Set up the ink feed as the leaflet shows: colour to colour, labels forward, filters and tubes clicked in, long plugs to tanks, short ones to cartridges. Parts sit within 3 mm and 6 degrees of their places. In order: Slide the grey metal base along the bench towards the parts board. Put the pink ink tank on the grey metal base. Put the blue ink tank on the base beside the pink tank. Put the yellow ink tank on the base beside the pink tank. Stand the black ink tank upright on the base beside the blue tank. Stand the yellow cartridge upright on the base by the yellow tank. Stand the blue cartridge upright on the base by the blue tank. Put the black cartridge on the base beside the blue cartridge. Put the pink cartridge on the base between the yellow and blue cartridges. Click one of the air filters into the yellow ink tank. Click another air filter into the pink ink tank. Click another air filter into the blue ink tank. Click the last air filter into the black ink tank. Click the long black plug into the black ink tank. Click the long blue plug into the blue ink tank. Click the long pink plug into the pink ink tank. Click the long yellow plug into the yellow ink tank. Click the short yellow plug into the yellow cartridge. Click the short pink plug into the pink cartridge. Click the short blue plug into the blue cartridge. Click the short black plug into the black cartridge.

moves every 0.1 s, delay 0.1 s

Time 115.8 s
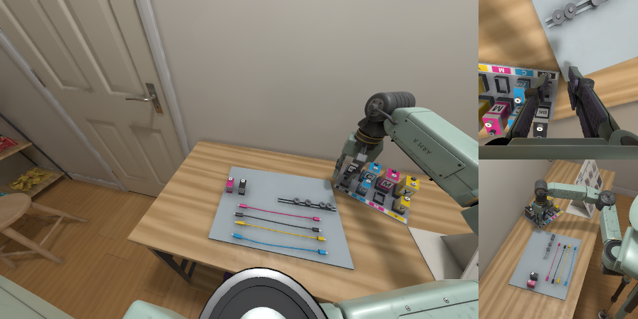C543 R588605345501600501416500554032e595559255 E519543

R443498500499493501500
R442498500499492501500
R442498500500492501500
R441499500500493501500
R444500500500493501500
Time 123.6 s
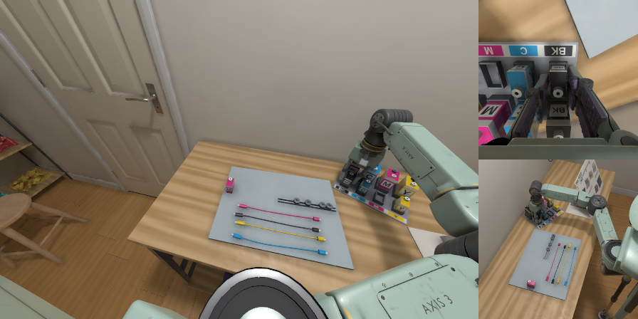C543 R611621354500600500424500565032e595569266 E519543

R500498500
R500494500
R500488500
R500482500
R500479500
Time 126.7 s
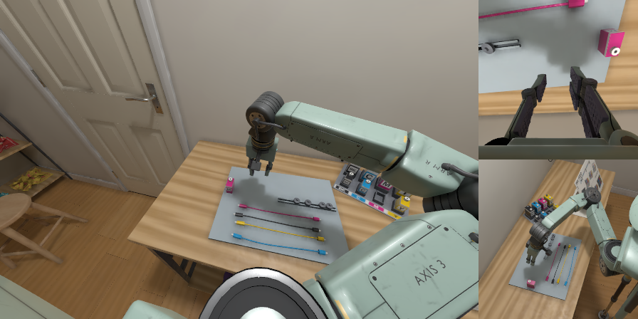C543 R514604347506598520404500529038e584549282 E519543

R452505496502494500500e482509539
R458507497502494500500e481508535
R468509498502496499500
R477510498501497500500
R488507499
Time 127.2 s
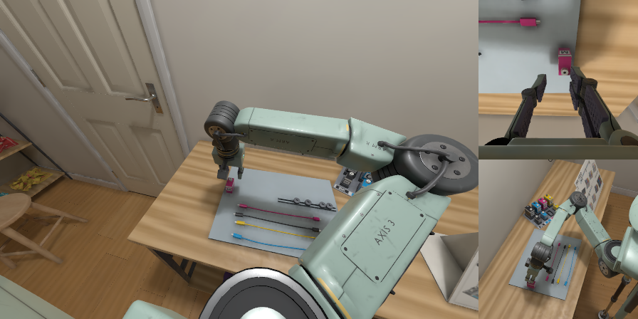C543 R494608345505597524402500520038e575550298 E519543

R496503500
hold
hold
R500506500
R500512500
R500518500
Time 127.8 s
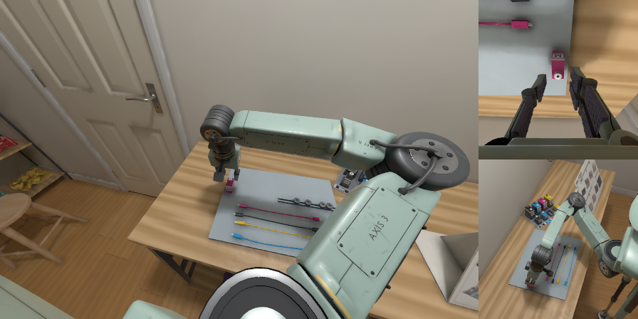C543 R493610345505597524402500520038e575552299 E519543

R500520501
R500518500
R500513500
R500508500
R500504500
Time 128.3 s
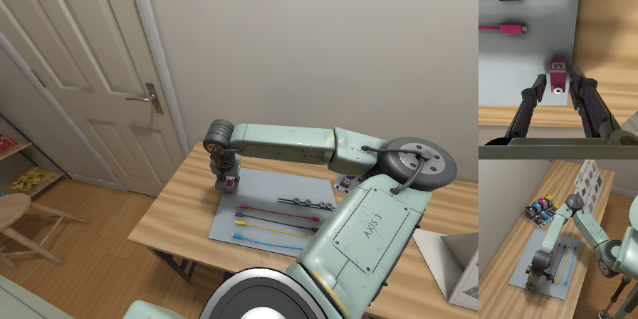C543 R493618346505597524402500520038e575555301 E519543

hold
hold
R500500500501500500477
hold
hold
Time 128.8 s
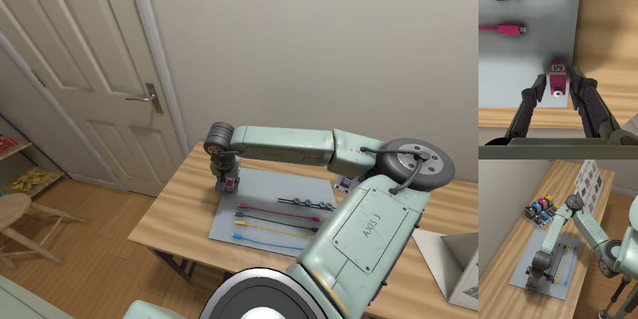C543 R493619346504597525402499520037e575555300 E519543

hold
hold
hold
hold
hold
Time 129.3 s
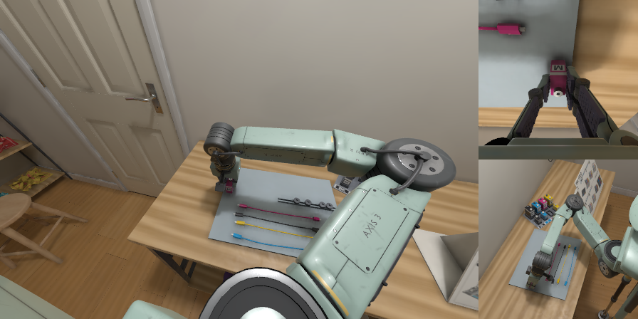C543 R493619346505597525402499520023e575555300 E519543

hold
hold
R504486499
R510472498
R518471497499502500500
R526479496499503500500
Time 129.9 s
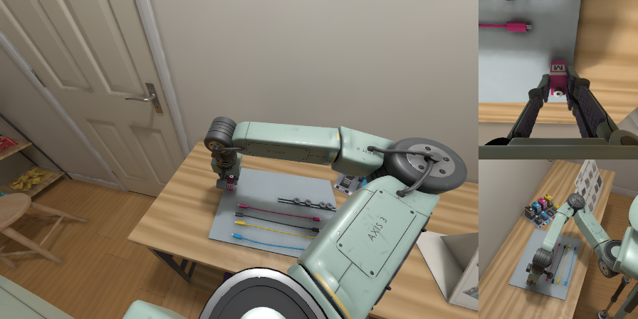C543 R496612345504597525402499520023e578552296 E519543

R539487495500505500500
R550493493500506500500
R557496492500507499500
R556497493500507499500
R555497494500507499500
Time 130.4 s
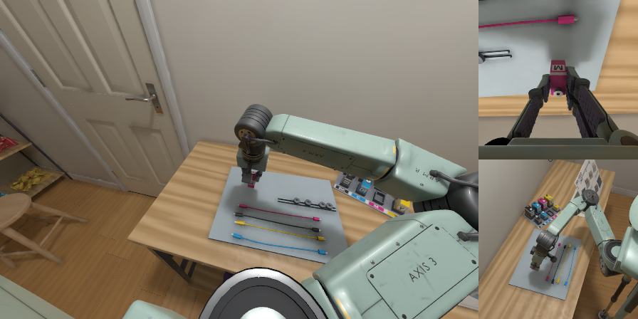C543 R519607342507597524405499530023e590555273 E519543

R556497493499507500500
R556497493499507500500
R556497493500507499500
R557497493500507499500
R556497494500507499500
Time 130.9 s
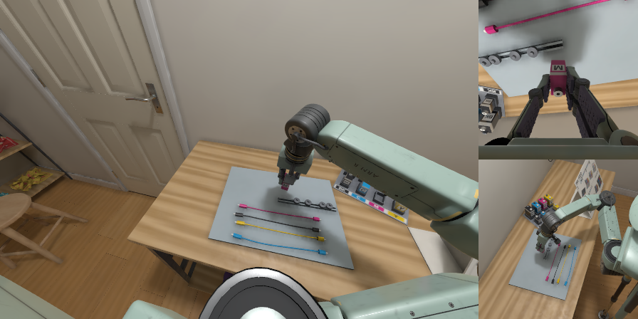C543 R549605338510597523409499541023e596561250 E519543

R557497495500507499500
R556498496500506499500
R556498498500505500500
R556498499500505500500
R557498499500506499500
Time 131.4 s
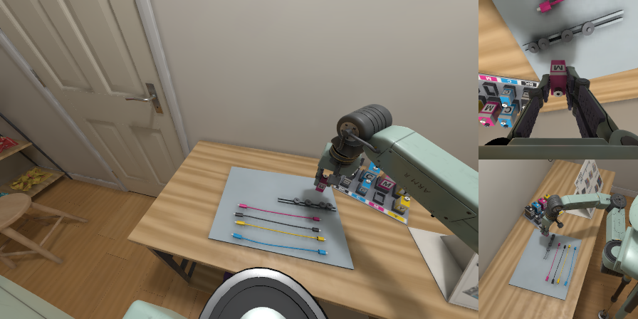C543 R579604336511597521414499551023e596565238 E519543

R556498499500506499500
R557498498500506499500
R557499499500505499500
R556499499501505499500
R555498499501505499500
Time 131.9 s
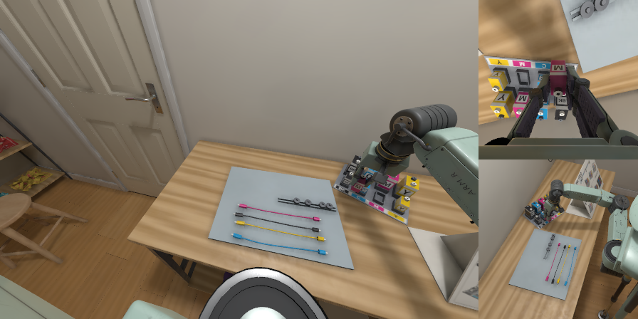C543 R608603335514597520419499559023e596567236 E519543

R552500499500505499500
R546504500500505499500
R532514501
R518523501500502499500e502515502
R507527501500501499500
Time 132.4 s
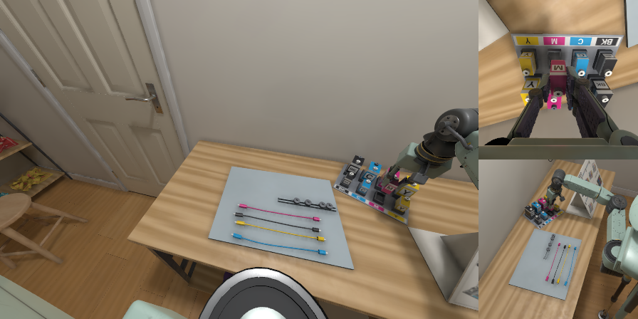C543 R631606334515597519424499565023e597570239 E519543

R502524501
R500514501
R499505500
hold
hold
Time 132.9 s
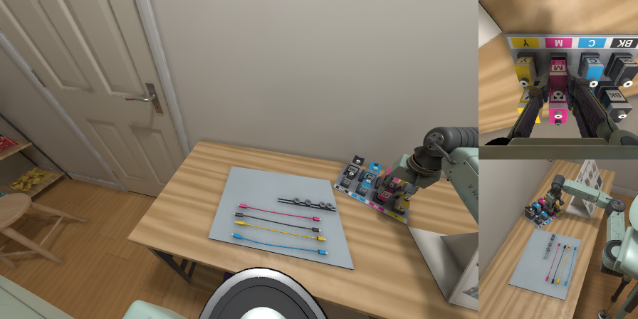C543 R632615335516597519424500565023e597573238 E519543

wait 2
R500502500
R500505500
R500508500
R500509500
R500509500
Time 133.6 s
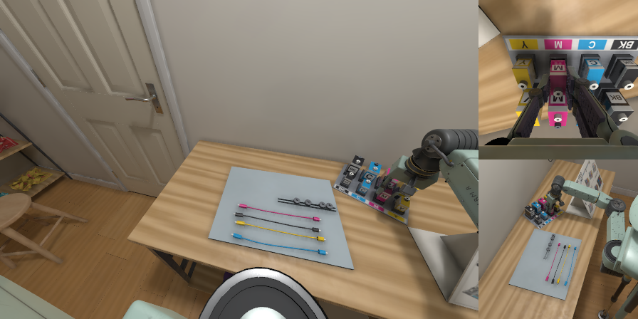C543 R632617335516597519424500565023e597575238 E519543

R500507500
R500505500
R500504500
hold
hold
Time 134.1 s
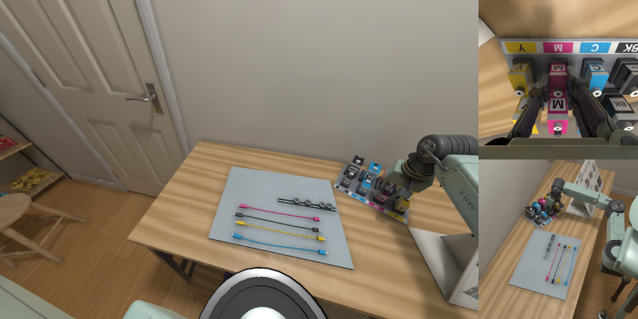C543 R632620335516597519424500565023e597576238 E519543

R500501500500500500510
R500501500500500500509
hold
hold
R500499500
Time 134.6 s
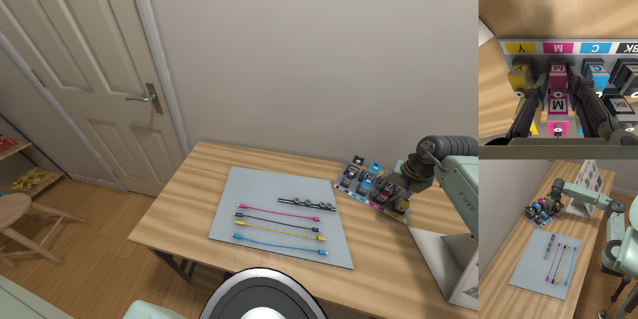C543 R632620335516597519424500565032e597576237 E519543

R500494500
R500487500
R500480500
R500478500
R500481500
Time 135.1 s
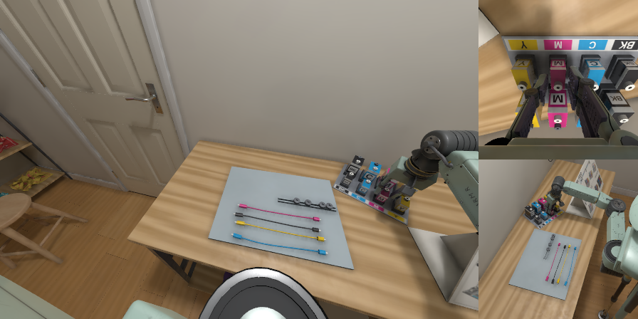C543 R632614335516597519424500565032e597572238 E519543

R500487500
R500493500
hold
hold
hold
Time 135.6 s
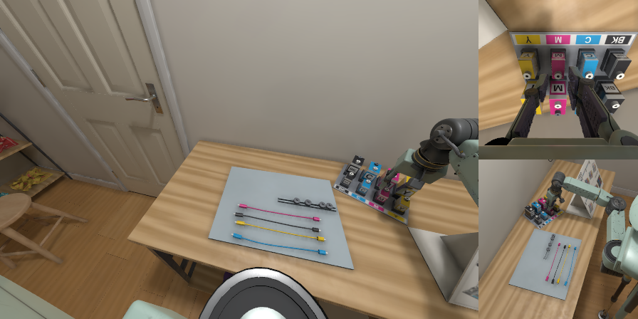C543 R632609335516597519424500566032e597570239 E519543

R491490493500505500500
R482481486500510500500
R476480486500515500500
R475490491500517500500
R474498497500519500500
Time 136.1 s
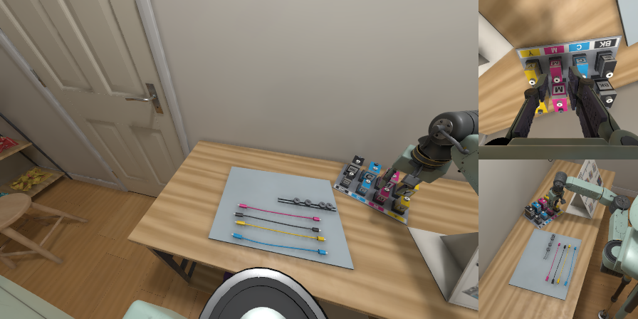C543 R623603330520597516438500579032e596566234 E519543

R473501499500520500500
R473503500500520501500
R473504500500520501500e500496507
R474505500499519500500e501498509
R472505499499520500500e500495510
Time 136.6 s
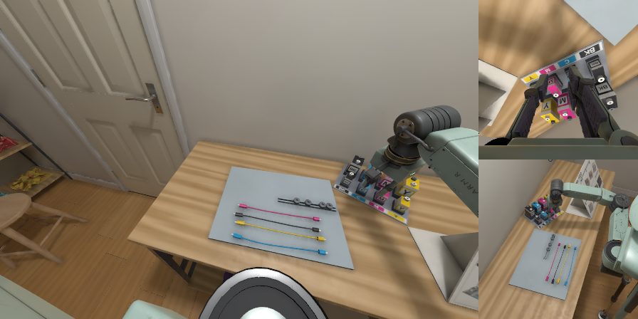C543 R609604330524597508470500595032e595563236 E519543

R470507498500520500500e500495508
R469507496500520501500e498488506
R468508495500519501500e495478505
R467509494500520500500
R466511494500520500500
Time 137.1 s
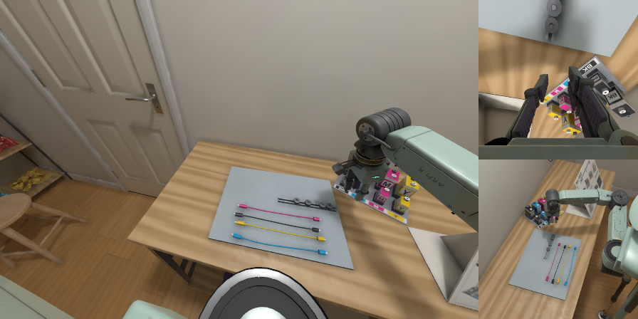C543 R593608327526597499506500600032e594555240 E519543

R468512494500519501500
R472513495500515501500
R478513496500511501500
R487509498
R496504499
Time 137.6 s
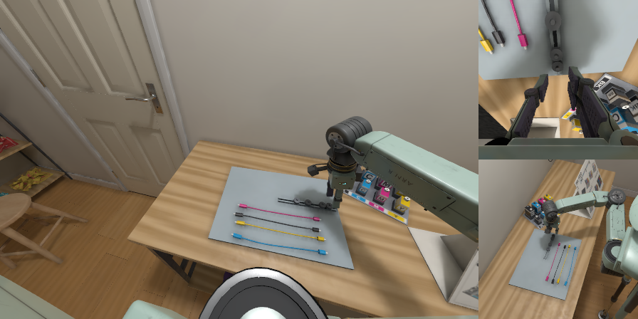C543 R580615325525597493529500596032e594555244 E519543

R500500500500500500500
R500500500
hold
R500501500
R501505501
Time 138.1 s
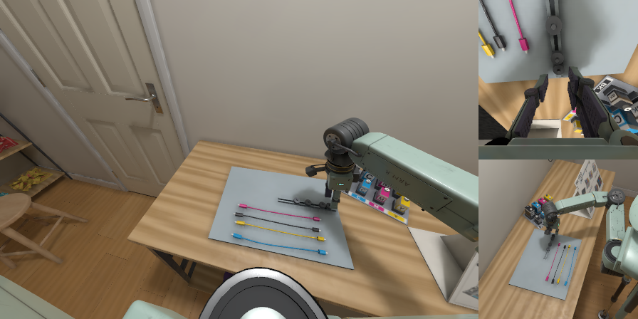C543 R580615325525597493529500596032e594555244 E519543

R501511501
R500516501
R499518500
R500514500
R500508500
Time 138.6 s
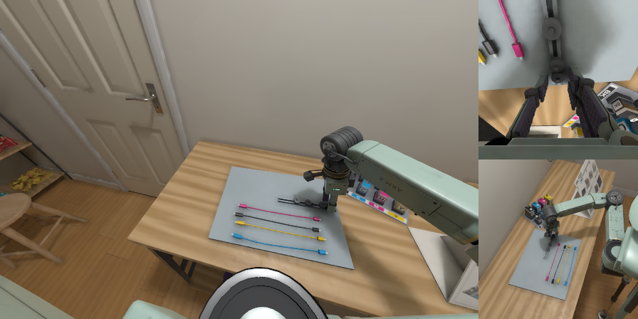C543 R580622325525597493529500596032e595558245 E519543

hold
R500501500
R500500500500500500481
hold
hold
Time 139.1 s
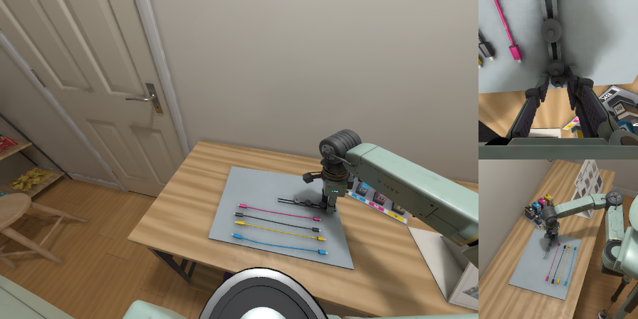C543 R580623325525597493529500596024e595559245 E519543

hold
hold
hold
hold
R500500500500500500490
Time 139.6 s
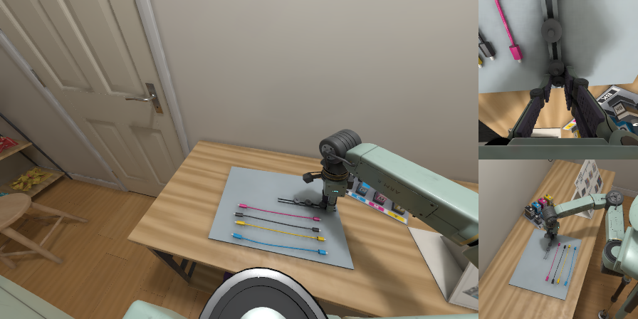C543 R580623325525597493529500596020e595559245 E519543

hold
hold
hold
hold
R501485501
R504471501
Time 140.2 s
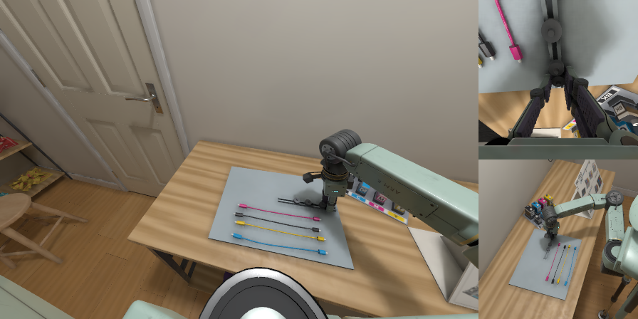C543 R580621325525597493529500596020e595558245 E519543

R514468503500498500500
R525475505500495500500
R538482509500493500500
R549485512500491500500
R554487513500490500500
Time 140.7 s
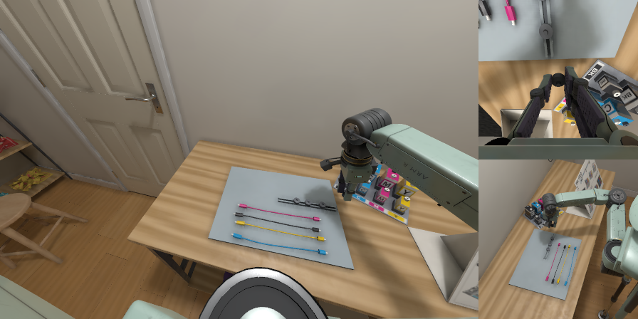C543 R595608329524597495520500598020e594554243 E519543

R555488513500489499500
R556487514501489499500
R556488513501490499500
R555489513500490499500
R555491514500490498500
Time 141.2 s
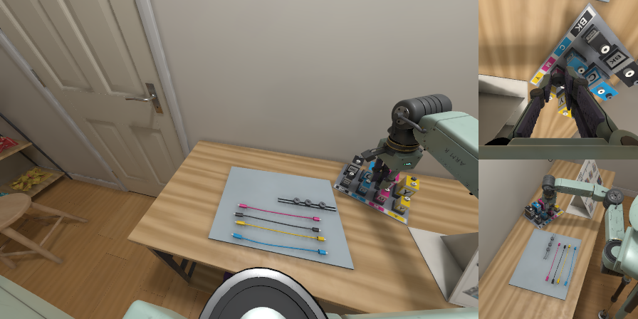C543 R624602336524597499501500600020e594555248 E519543

R556492514501491498500
R557494513501492498500
R552497512500493499500
R545500512500494499500
R535504509501496498500
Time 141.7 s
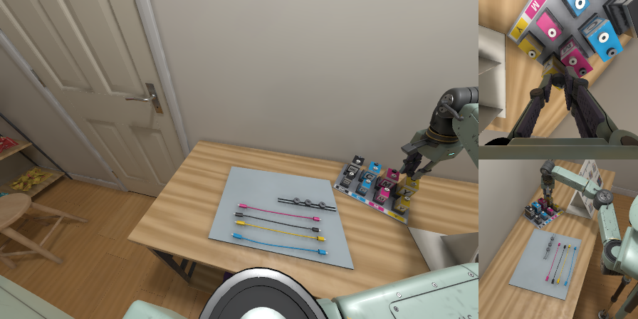C543 R651599342524597503488500599020e593558263 E519543

R526506507
R515505504
R505502502
hold
R500500500
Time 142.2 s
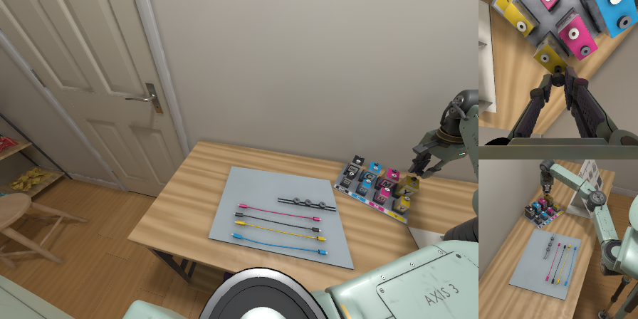C543 R658601344525597504486499599020e593559268 E519543

hold
R500503500
R500505500
R500507500
R500507500
R500506500
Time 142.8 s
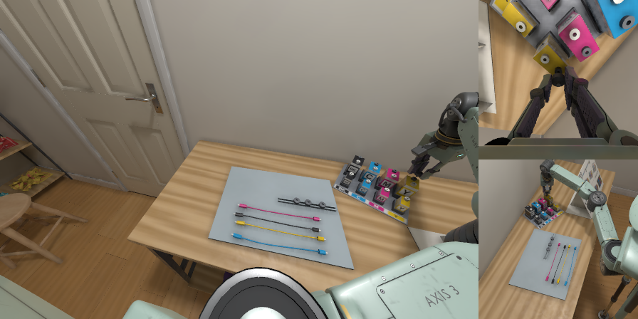C543 R658603344525597504486500599020e593560267 E519543

R500504500
R500504500
R500505500
hold
hold
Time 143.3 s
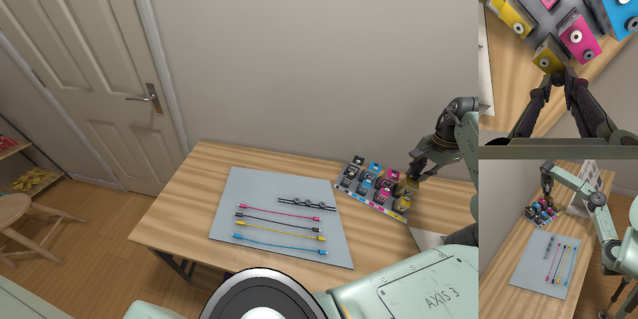C543 R658606344525597504486499599020e593561267 E519543

hold
R500504500
R501507500
R501510500
R501513500
hold
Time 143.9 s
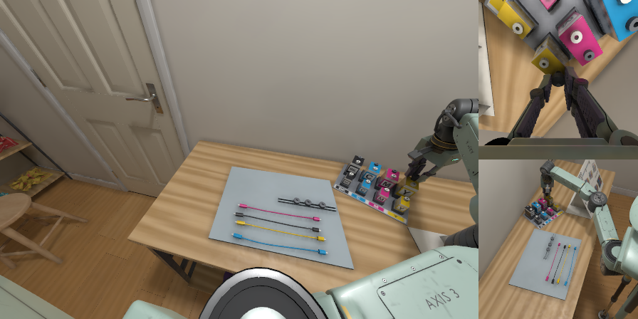C543 R659606344526596505486499599020e594562267 E519543

hold
R501507500
R500502500
R500499500
R500497500
R500496500
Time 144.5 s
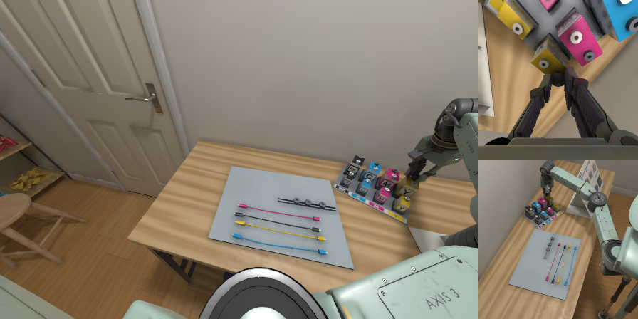C543 R658606344525597504486499599020e593561267 E519543

hold
hold
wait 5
R499499500
hold
hold
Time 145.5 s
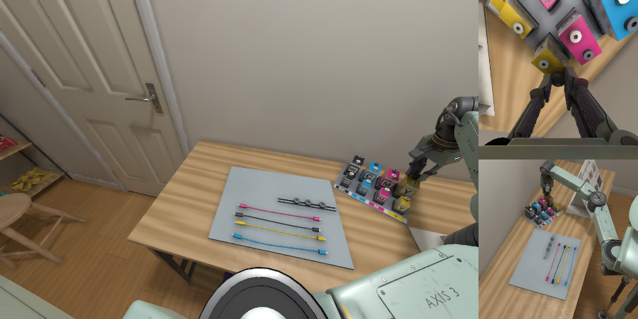C543 R658605344526597504486499599020e593561267 E519543

hold
R500501500
R500503500500500500511
R500503500
hold
hold
